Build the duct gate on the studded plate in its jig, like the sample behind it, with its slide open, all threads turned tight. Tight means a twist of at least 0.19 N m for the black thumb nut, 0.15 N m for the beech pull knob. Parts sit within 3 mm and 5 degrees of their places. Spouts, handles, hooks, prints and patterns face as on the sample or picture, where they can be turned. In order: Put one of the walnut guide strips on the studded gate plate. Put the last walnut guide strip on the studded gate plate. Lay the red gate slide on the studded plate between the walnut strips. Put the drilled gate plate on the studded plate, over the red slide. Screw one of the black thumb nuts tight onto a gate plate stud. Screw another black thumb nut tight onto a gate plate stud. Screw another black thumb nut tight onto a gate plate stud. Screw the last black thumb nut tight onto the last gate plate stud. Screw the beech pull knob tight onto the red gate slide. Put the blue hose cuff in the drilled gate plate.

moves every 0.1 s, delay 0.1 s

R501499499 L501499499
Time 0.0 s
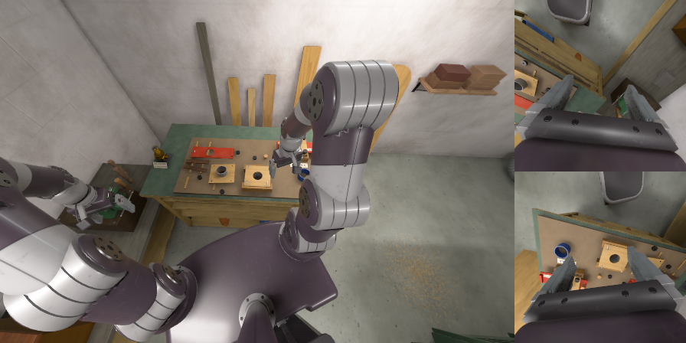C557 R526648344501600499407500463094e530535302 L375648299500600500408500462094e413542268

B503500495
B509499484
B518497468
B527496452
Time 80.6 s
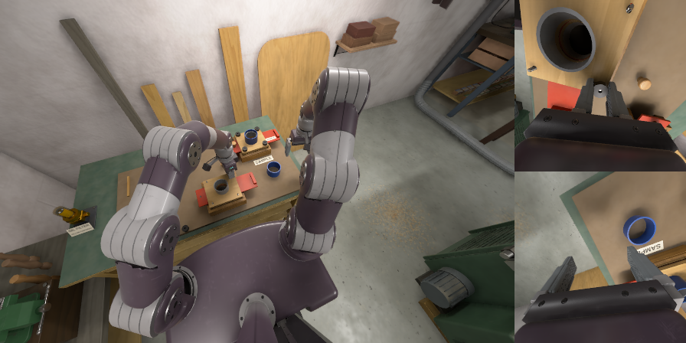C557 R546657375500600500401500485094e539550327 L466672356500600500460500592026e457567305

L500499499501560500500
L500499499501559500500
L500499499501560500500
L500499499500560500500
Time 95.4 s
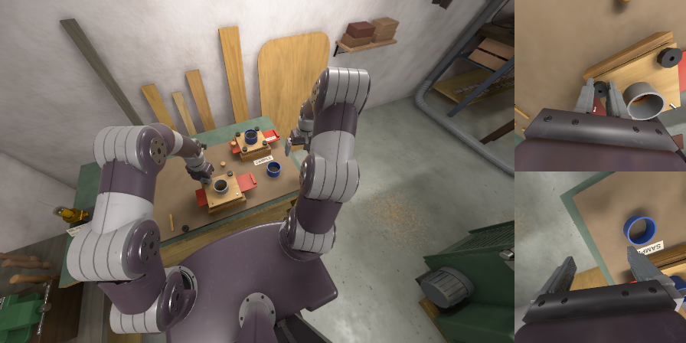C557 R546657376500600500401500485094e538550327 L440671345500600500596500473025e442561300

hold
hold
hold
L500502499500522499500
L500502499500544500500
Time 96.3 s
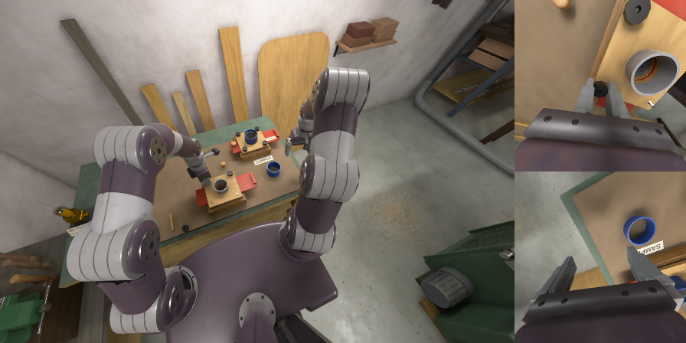C557 R546657376500600500401500485094e538550328 L440671345500600500545500411025e442561300

L499500499500564500500
L499500499500564500500
L499500499501563500500
L499500500501564500500
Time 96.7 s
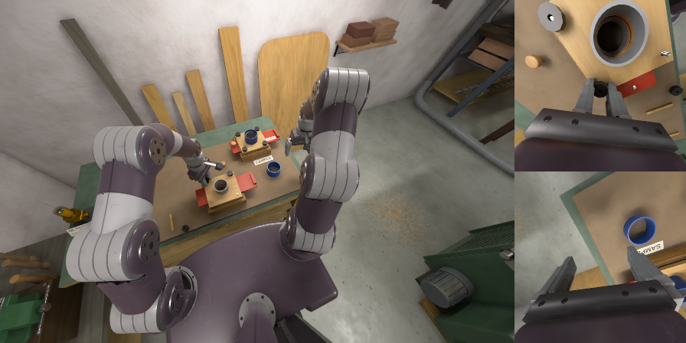C557 R546657376500600500401500485094e538550327 L440671345500600500458500409025e442561300

L499500500500563500500
L499500500501563501500
L499500500501563500500
L500500500501563500500
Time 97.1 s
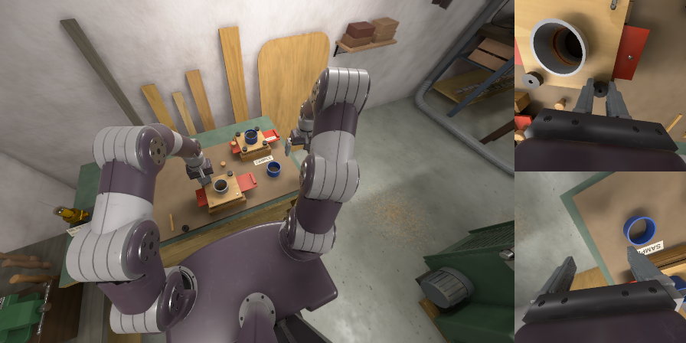C557 R546657376500600500401500485094e539550328 L440671345500600500403500476025e442561300

L500500500501563500500
L500500500501563500500
L500500500501563500500
L500500500501563500500
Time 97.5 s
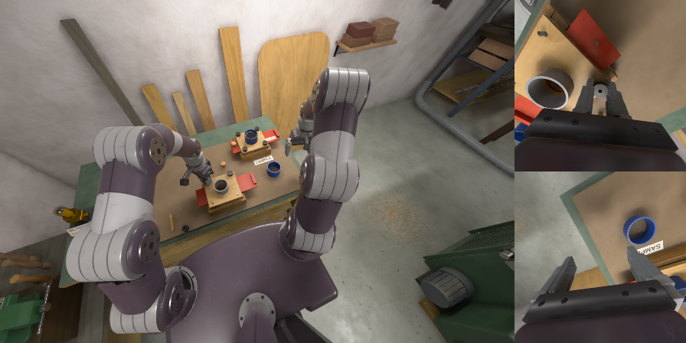C557 R546657376500600500401500485094e539550327 L440671345500600500421500562025e442561300

L500500500501562500500
L500500500501563500500
L500500500501563500500
L500500499501562500500
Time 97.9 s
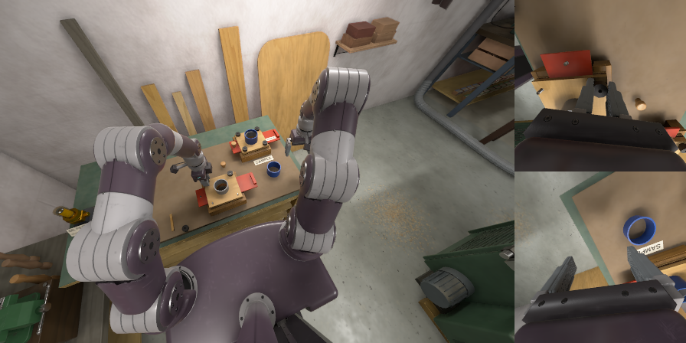C557 R546657376500600500401500485094e539550327 L440671345500600500499500600025e442561300

L500500499501563500500
L500500499501562500500
L500500499501559500500
L500500499501553500500
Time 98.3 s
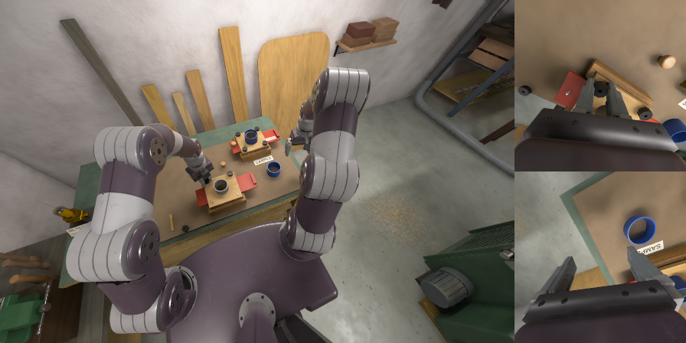C557 R546657375500600500401500485094e539550327 L440671345500600500577500564025e442561299

L500499499501533499500
L500499499501513499500
hold
hold
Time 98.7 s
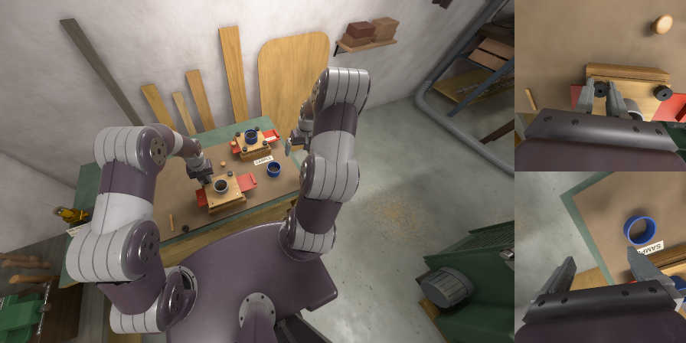C557 R546657375500600500401500485094e539550327 L440671345500600500596500529025e442561299

L500499499501483499511
L500499499501465499500
L499500499500451499500
L499500499500444499500
